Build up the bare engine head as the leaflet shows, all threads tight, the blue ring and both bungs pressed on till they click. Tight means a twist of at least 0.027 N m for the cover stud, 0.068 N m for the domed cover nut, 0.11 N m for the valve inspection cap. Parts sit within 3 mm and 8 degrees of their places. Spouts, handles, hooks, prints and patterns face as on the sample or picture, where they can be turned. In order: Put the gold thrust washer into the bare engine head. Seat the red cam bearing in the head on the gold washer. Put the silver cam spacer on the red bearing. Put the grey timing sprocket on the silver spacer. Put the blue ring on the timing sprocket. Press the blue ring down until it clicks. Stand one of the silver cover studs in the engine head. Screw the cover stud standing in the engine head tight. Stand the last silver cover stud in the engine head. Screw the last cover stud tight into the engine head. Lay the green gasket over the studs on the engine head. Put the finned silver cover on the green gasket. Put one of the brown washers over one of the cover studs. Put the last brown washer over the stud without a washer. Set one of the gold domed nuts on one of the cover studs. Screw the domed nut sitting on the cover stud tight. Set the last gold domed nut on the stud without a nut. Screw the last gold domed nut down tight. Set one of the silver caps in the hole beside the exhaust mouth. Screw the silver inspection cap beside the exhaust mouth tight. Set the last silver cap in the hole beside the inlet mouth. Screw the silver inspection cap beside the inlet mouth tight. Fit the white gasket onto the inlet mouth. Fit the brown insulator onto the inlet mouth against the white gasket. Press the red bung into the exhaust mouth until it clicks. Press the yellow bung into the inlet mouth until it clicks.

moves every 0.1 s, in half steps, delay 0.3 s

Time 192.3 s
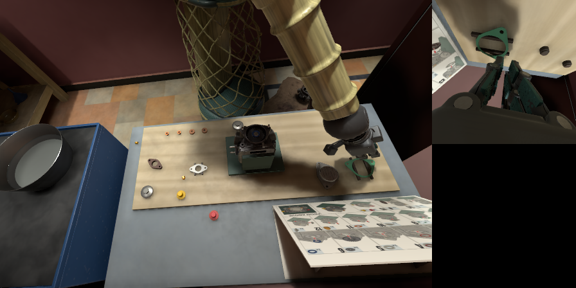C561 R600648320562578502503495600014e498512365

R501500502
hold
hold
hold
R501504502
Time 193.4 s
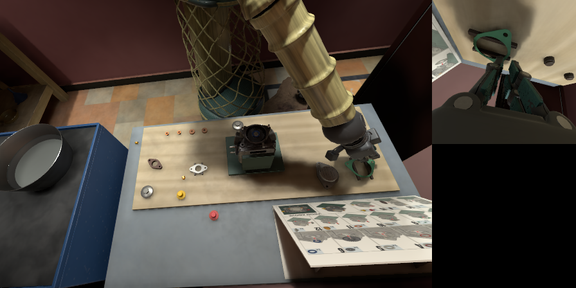C561 R602653321563577503496500600014e496520363

hold
hold
hold
R500500500498500499493
hold
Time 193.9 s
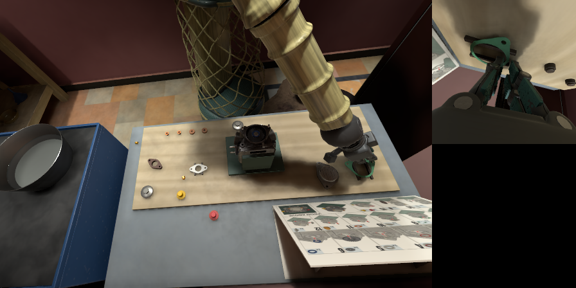C561 R602656321564577503496500600014e496523362

R499498502
hold
R499498502500500500497
hold
hold
R500494500
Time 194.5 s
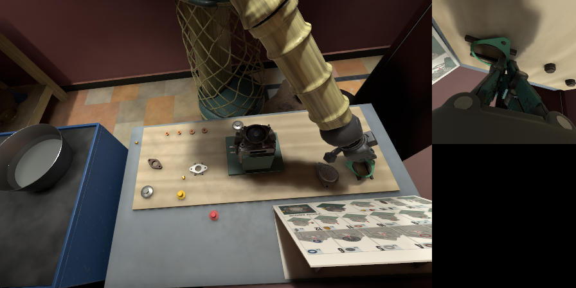C561 R602656321564577502496501600005e496523362

R495486503
R479470506
R461454511
R439438515
R421428520
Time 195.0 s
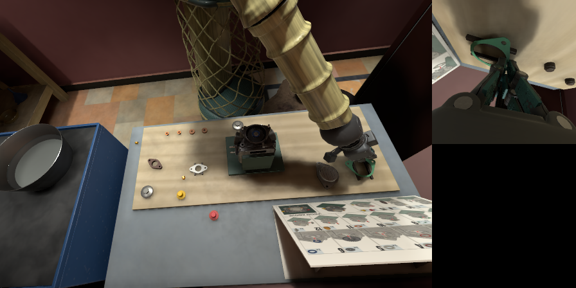C561 R602655321564577502496501600005e495522362

R412424522
R413426524
R410430523e422426531
R406434522e423430535
R402436521e418436538
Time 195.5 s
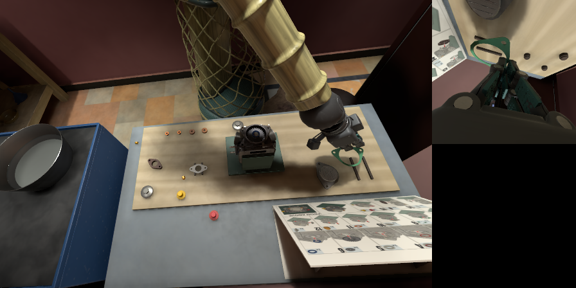C561 R584638325564577502496501600005e476506365

R399440522e417442540
R396448521e416448544
R394458520e418456544
R390468519e420464545
R389476517
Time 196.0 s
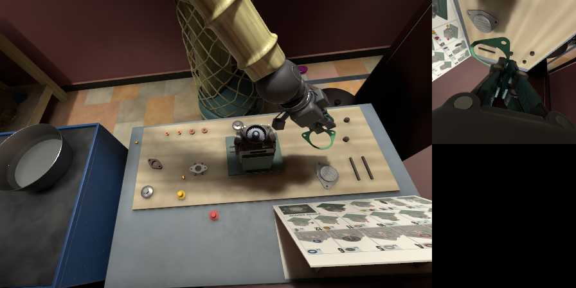C561 R559621331564577502496501600005e453488375

R393492516
R402506515
R430512512
R458514508
R480508503
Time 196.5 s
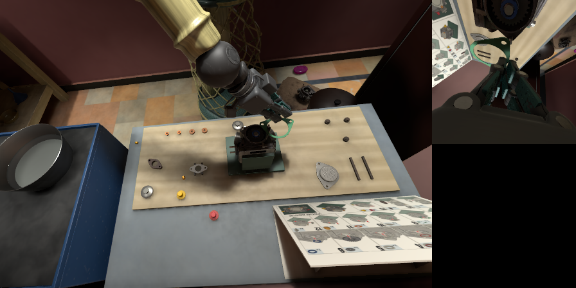C561 R529613336564577502496501600005e429481387

hold
hold
hold
R500506500
R500512500
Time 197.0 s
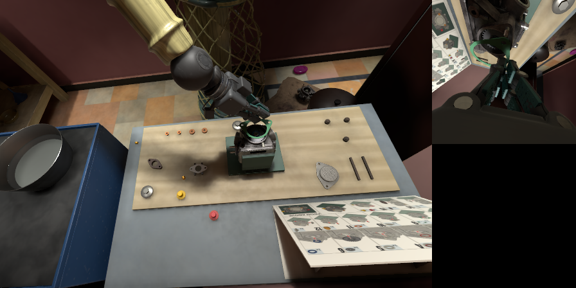C561 R518616338564577502496500600005e421481390

R500512500
R501508502
R501504502
R501502502
R501502502
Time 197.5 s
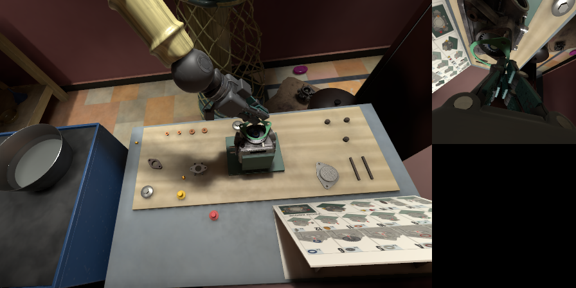C561 R518618337564577502496500600005e421483389

R502502501
hold
R500500500
R500500500
R500500500
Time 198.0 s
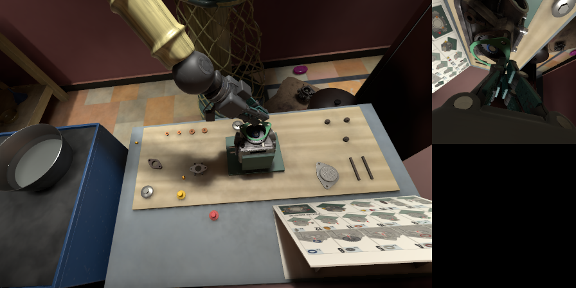C561 R518619338564577502496500600005e421484388

R499500502
R499502504
R499504504
R501508502
R502510501
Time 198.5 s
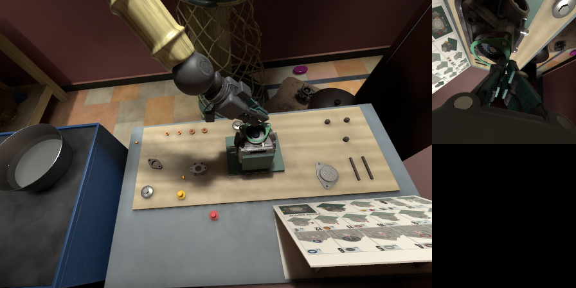C561 R518619337564577502496500600005e421484388

R502508501
R502504501
hold
R499500502
hold
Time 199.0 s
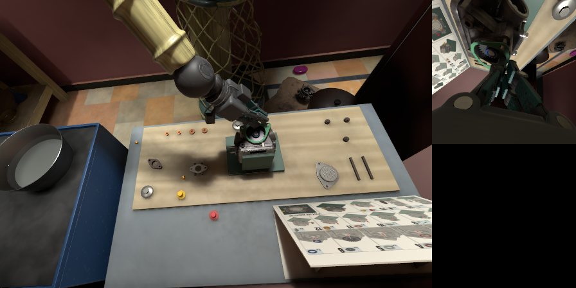C561 R518622337564577502496500600005e421486387

hold
R499496502
R499492502
R499490502
R499490502
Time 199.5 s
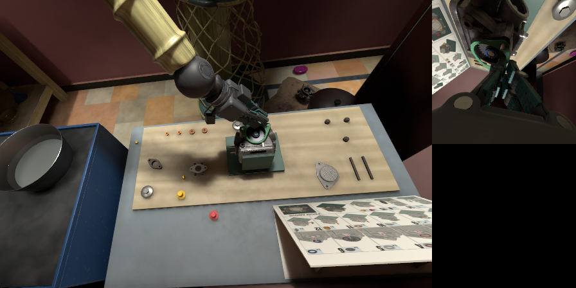C561 R518622337564577502496500600005e421486387

R501494502
hold
hold
R502498501
hold
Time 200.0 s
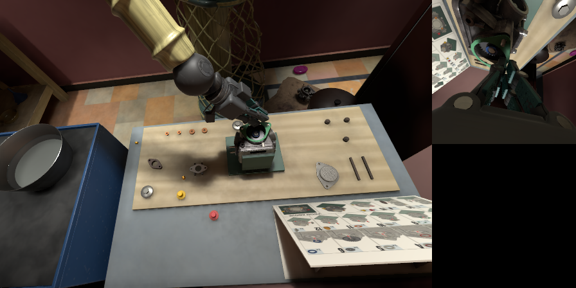C561 R518620338564577502496500600005e421485388

R502498499
hold
R500500500
R498500499
hold
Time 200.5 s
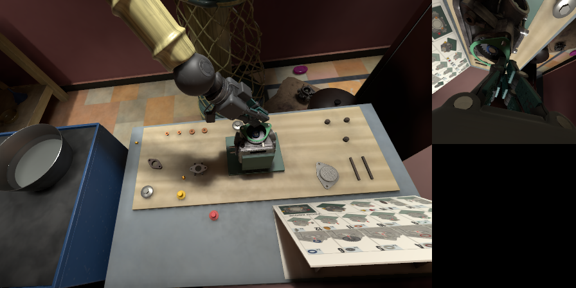C561 R519620337564577502496500600005e421485387

R498498501
hold
R497498503
R499500504
R499502502e507498498
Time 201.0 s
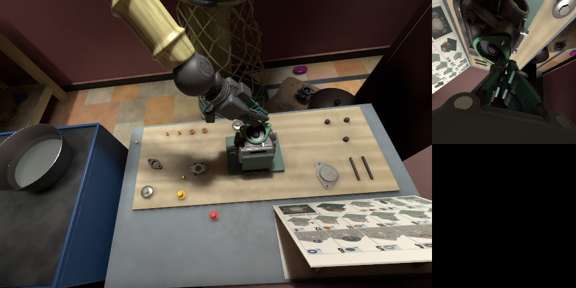C561 R518620337564577503496500600005e421485387

R499504502
R500506500
R500508500
hold
hold
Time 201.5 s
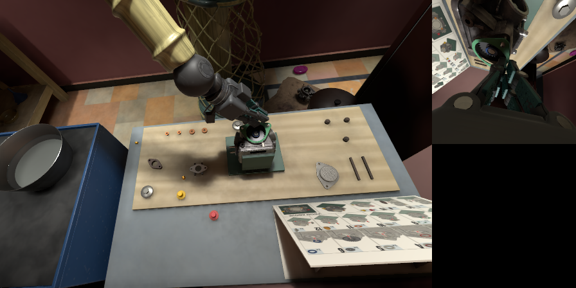C561 R518621338564577502496500600005e421485387

hold
R499496502
R499492502
R499490502
R499490502
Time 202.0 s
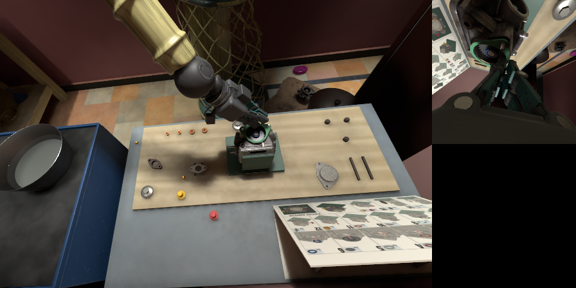C561 R518622337564577502496500600005e421486387

hold
R501498504
hold
R504498501
hold
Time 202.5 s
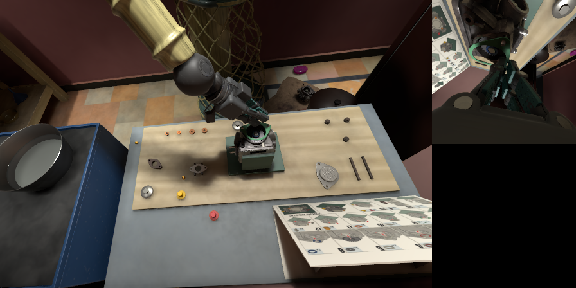C561 R518620338564577502496500600005e421485387

R502498499
R499498498
R499498498
R498500499
R496500499
